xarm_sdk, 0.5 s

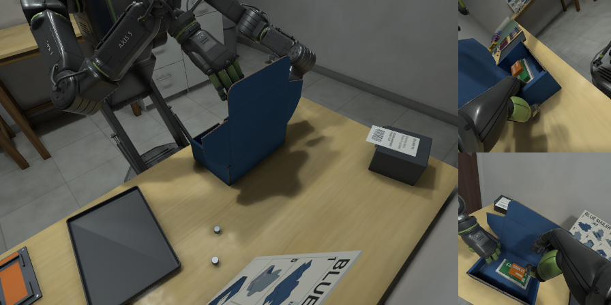R 546 -24 1005, 4 23 -97, 100 5 5, 31, tips 16 25 124, 21 71 125, 4 71 125, -13 72 122, -28 74 109. L 550 123 800, 2 -5 -100, 7 100 -5, 3, tips 16 -46 121, 21 -64 125, 4 -64 124, -13 -63 121, -27 -62 109. Base. Camera 965 -392 1327, -55 47 -70, 68 73 -5
right.set_servo_cartesian([545.8, -23.8, 1005.4, 176.8, -12.9, 93.6])
right.set_gripper_position(276)
right.move_thumb(15.5, 24.8, 124.0)
right.move_index(21.1, 70.5, 125.4)
right.move_middle(4.2, 71.4, 125.2)
right.move_ring(-12.7, 71.6, 121.9)
right.move_little(-27.6, 74.0, 109.5)
left.set_servo_cartesian([549.5, 122.5, 799.5, -177.3, 1.3, 176.1])
left.set_gripper_position(27)
left.move_thumb(16.1, -45.7, 121.1)
left.move_index(21.3, -63.9, 125.0)
left.move_middle(4.2, -63.6, 123.9)
left.move_ring(-12.9, -62.6, 120.6)
left.move_little(-27.3, -62.5, 108.8)
base.move(0.0, 0.0, 0.0)

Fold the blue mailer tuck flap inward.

right.set_servo_cartesian([591.6, -33.4, 1104.0, 169.8, -30.9, 99.9])
right.set_gripper_position(293)
right.move_thumb(15.5, 22.0, 124.2)
right.move_index(21.1, 70.2, 125.4)
right.move_middle(4.2, 70.6, 125.2)
right.move_ring(-12.7, 71.5, 121.9)
right.move_little(-27.5, 74.1, 109.5)
left.set_servo_cartesian([549.5, 122.4, 799.6, -177.4, 1.3, 176.2])
left.set_gripper_position(0)
left.move_thumb(17.4, -73.7, 104.1)
left.move_index(19.6, -43.2, 116.3)
left.move_middle(4.1, -55.5, 120.2)
left.move_ring(-12.4, -58.2, 119.0)
left.move_little(-27.0, -62.5, 108.7)
